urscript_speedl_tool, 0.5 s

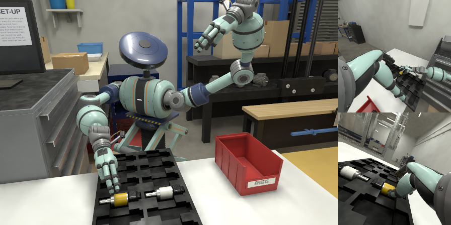R -180 490 630, 30 86 -41, 16 -47 -87, 61, tips 21 30 125, 21 106 124, 4 106 125, -9 32 71. L 119 72 841, -54 83 14, 38 9 92, 96, tips 15 12 123, 23 -106 124, 6 -106 125, -10 -40 66. Camera 558, 0 35 94, 100 1 0

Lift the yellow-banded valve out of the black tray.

speedl(in_tool([-0.005, -0.002, 0.063, -0.05, -0.09, -0.03]), a=5) # right
rq_move(95) # right
set_thumb([0.000, 0.002, -0.002]) # right
set_index([0.000, 0.000, 0.000]) # right
set_middle([0.000, 0.000, 0.000]) # right
set_ring([0.000, 0.000, 0.000]) # right
speedl(in_tool([0.000, 0.000, 0.000, 0.00, 0.00, 0.00]), a=5) # left
rq_move(0) # left
set_thumb([0.000, 0.000, 0.000]) # left
set_index([0.000, 0.000, 0.000]) # left
set_middle([0.000, 0.000, 0.000]) # left
set_ring([0.000, 0.000, 0.000]) # left
